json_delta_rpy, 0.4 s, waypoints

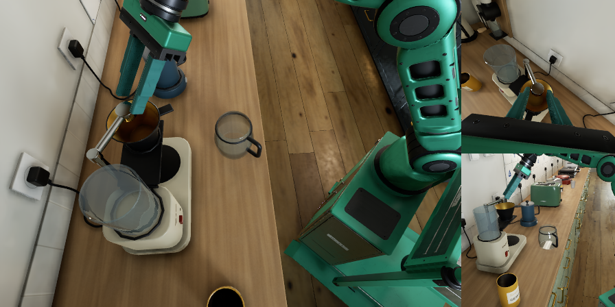R 802 450 308, 10 62 -78, 99 -17 0, 44. Camera 445 554 697, 31 -33 -89, -75 -66 -2

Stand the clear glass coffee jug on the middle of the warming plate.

{"arm": {"position": {"x": -37.9, "y": -48.9, "z": 14.5}, "rotation": {"roll": -2.7, "pitch": 1.2, "yaw": -10.1}, "grip": 0.44}}
